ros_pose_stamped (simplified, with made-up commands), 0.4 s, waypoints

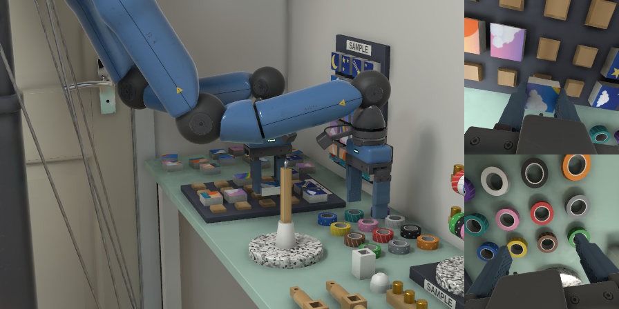R 549 -362 77, 0 0 -100, 0 -100 0, 94. L 434 -130 58, 0 0 -100, 100 -4 0, 41. Base. Camera -149 -1628 568, 31 91 -26, 95 -32 -1
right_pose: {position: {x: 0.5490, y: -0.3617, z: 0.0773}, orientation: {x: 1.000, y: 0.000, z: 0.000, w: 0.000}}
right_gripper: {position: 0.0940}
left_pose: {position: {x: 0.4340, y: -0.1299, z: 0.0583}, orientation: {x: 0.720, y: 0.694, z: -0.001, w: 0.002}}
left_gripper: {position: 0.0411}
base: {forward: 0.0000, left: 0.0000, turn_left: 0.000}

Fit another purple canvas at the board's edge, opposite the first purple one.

right_pose: {position: {x: 0.5492, y: -0.3617, z: 0.0775}, orientation: {x: 1.000, y: 0.000, z: 0.000, w: 0.000}}
left_pose: {position: {x: 0.4335, y: -0.1290, z: 0.0360}, orientation: {x: 0.717, y: 0.698, z: -0.001, w: 0.001}}
left_gripper: {position: 0.0316}
base: {forward: 0.0000, left: -0.0002, turn_left: 0.000}
